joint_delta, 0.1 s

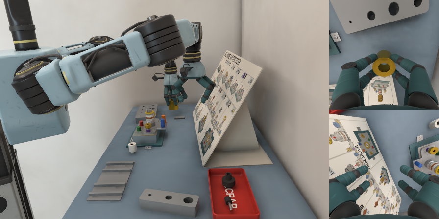R joints 109 28 -103 82 -73 88 102, 527 -116 167, 0 0 -100, -64 77 0, 61, tips 19 -38 120, 19 38 120, -19 38 120, -19 -39 120. L joints 99 26 -112 59 -74 79 79, 607 208 73, 1 0 -100, 66 75 1, 27, tips 19 21 130, 19 -22 131, -19 -22 130, -19 22 131. Torso joints 672. Base. Camera 82 -861 423, 39 87 -31, 90 -43 -8

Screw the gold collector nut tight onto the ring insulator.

R500500500501500500500501t500500500i500500500m500500500r500500500 L561526512644504524588485t499472486i500543473m500542474r500458474 B500500500
